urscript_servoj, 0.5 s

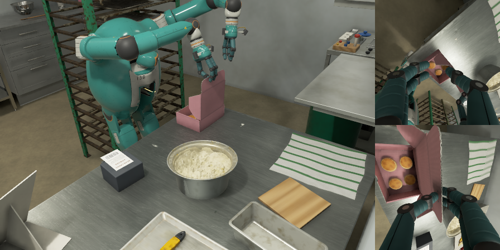R joints 106 30 -71 88 75 -90 79, 525 35 247, 43 -1 -90, 90 1 43, 0, tips 0 -6 144, 12 8 146, -12 8 146. L joints 111 73 -86 92 -63 81 3, 498 223 284, 8 -21 -97, 77 -60 19, 31, tips 0 25 146, 12 -24 147, -12 -24 147. Torso joints 482. Base. Camera 1285 -976 790, -57 63 -53, 76 65 -4
servoj([1.8479, 0.5301, -1.2311, 1.5301, 1.3167, -1.5784, 1.3732]) # right
rq_move(255) # right
set_thumb([0.000, -0.006, 0.144]) # right
set_index([0.012, 0.008, 0.146]) # right
set_middle([-0.012, 0.008, 0.146]) # right
servoj([1.9397, 1.2688, -1.5097, 1.6066, -1.1015, 1.4181, 0.0565]) # left
rq_move(192) # left
set_thumb([0.000, 0.025, 0.146]) # left
set_index([0.012, -0.024, 0.147]) # left
set_middle([-0.012, -0.024, 0.147]) # left
set_torso([0.482])
set_base([0.000, 0.000, 0.0000])

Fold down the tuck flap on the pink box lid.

servoj([1.8314, 0.5536, -1.4098, 1.9247, 0.7885, -1.6103, 1.7848]) # right
set_thumb([0.000, 0.005, 0.139]) # right
set_index([0.012, -0.005, 0.141]) # right
set_middle([-0.012, -0.004, 0.141]) # right
servoj([1.9396, 1.2675, -1.5099, 1.6043, -1.1017, 1.4186, 0.0557]) # left
set_thumb([0.000, 0.024, 0.146]) # left
set_index([0.012, -0.023, 0.147]) # left
set_middle([-0.012, -0.023, 0.147]) # left
set_base([0.000, 0.000, 0.0004])
